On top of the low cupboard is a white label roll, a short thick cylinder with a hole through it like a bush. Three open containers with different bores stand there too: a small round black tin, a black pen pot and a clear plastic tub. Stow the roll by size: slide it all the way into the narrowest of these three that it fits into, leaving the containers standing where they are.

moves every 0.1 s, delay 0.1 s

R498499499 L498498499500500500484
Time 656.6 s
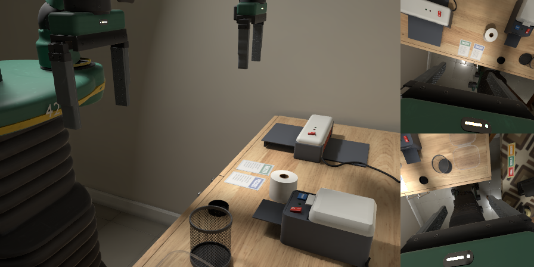C521 R462543382500600500459500409110e392437383 L534542484500600500459500409110e460449477

R497499498 L501502495
R495499496 L504509489500499499500
R494498493 L509518480500498498500
R492498491 L512526473499497498500
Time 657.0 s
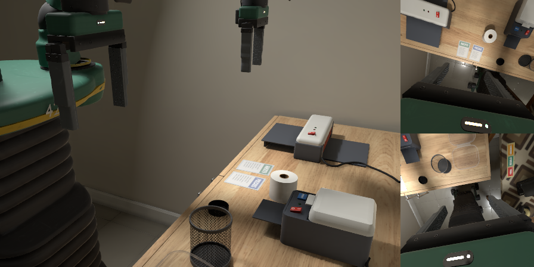C521 R461543381500600500459500409110e392437383 L536546482501600500460500408094e461450476

R490499489 L515530469499497497500
R489499489 L516533468499496496500
R490499490 L515534468499495496500
R491499491 L514535469499495496500
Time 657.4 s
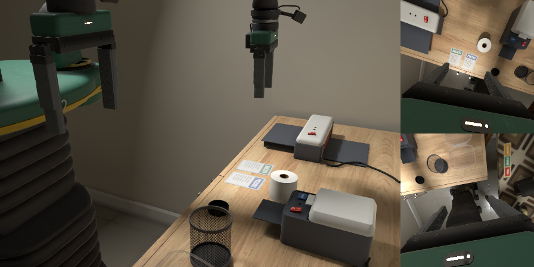C521 R457543377500600500459500409110e389437383 L543560469504600499465500406094e469455472

R493499493 L514536470498496496500
R495499495 L514538471498496495500
R496499497 L514539474499495495500
L512540476499495496500
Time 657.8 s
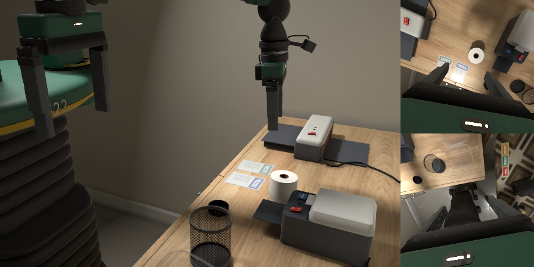C521 R455543374500600500459500409110e387436383 L549576456509600497471500404094e476464466

L510541479499497496500
L508542483499498497500
L505536488
L502528494
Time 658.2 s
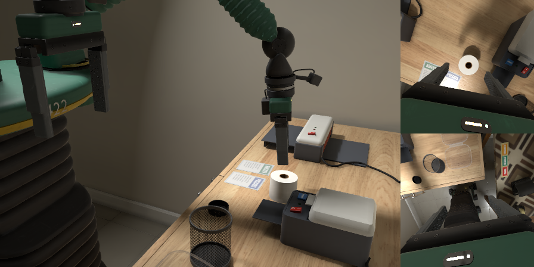C521 R455543374500600500459500409110e386436383 L554594448512599497476500403094e484476460

L500516498
L499505499
L499499500
L499498500
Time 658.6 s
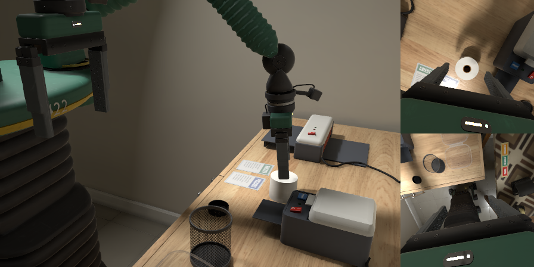C521 R455543374500600500459500409110e386436383 L554601447513599497476500403094e486482459

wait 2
R499498499
R498498499 L498497500
hold
L498497500
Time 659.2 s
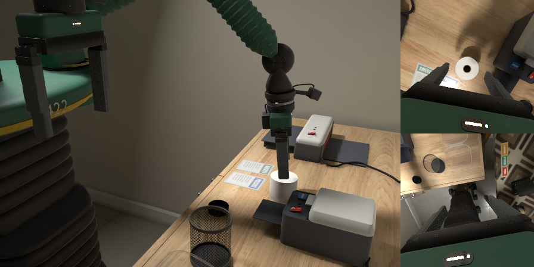C521 R455543374500600500459500409110e386436383 L554600447513599497476500403094e486481459

R498498500
hold
L499500500
L499508499500499499500
L500515499
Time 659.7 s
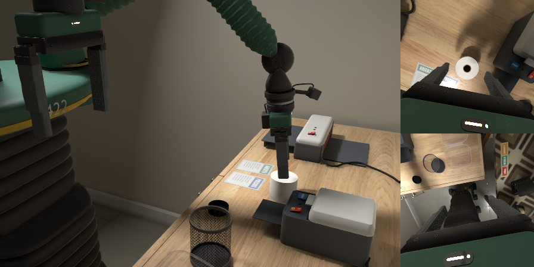C521 R454542374500600500459500409110e386436383 L554600447513599497476500403094e486481459

L500516500
L500513500500500500460
L499507500500500500460
L498502500500500500460
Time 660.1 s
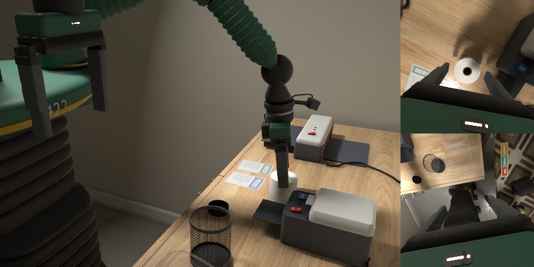C521 R454542374500600500459500409110e386436383 L554607447514599497476500403094e488486459

L499499500500500499460
L499499500500500499460
L499499499500500500490
L499499499500500500490
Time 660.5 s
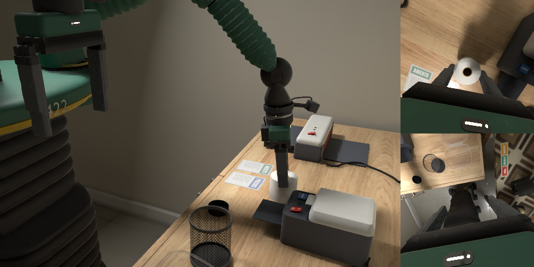C521 R454542374500600500459500409110e386436383 L554608447514599497476500403066e488487459

L499499499500500500490
hold
hold
L499489500
L498477500
